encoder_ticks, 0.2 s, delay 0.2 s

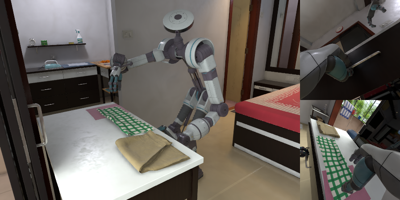R joints 92 41 -61 116 59 -64 24, 710 -1 1022, 12 13 -98, 69 70 18, 90, tips 21 3 153, 30 113 154, 5 113 154. L joints 8 11 5 96 6 40 7, 616 320 737, 99 -2 -16, -16 -1 -99, 0, tips 22 -54 150, 29 -68 153, 6 -66 153. Torso joints 436. Base. Camera 1290 1364 1394, -51 -81 -30, -84 54 -3
3098,2518,1349,3367,2723,1318,2323,90,21,3,153,30,113,154,5,113,154,2144,2175,2107,3144,2121,2502,2133,0,22,-54,150,29,-68,153,6,-66,153,436,0,0,2048

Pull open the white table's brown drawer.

3099,2519,1350,3370,2722,1317,2326,90,21,2,153,30,112,154,5,113,154,2084,2173,2117,3184,2123,2526,2133,0,25,-78,138,29,-51,145,6,-60,149,436,0,0,2048
